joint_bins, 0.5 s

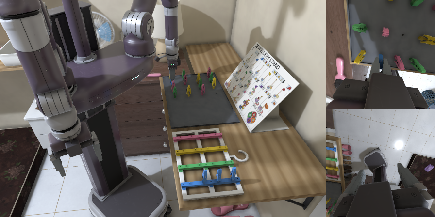R joints 21 24 1 147 1 7 -2, 279 -269 272, 1 0 -100, -34 -94 0, 94. L joints 106 43 48 86 -1 3 -59, -29 495 72, 0 0 -100, 72 -69 0, 11. Torso joints 886. Base. Camera 743 -407 802, -53 56 -63, 74 67 -3

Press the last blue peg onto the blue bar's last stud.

128 128 128 128 128 128 129 255 103 67 127 180 130 138 137 1 128 128 128 128
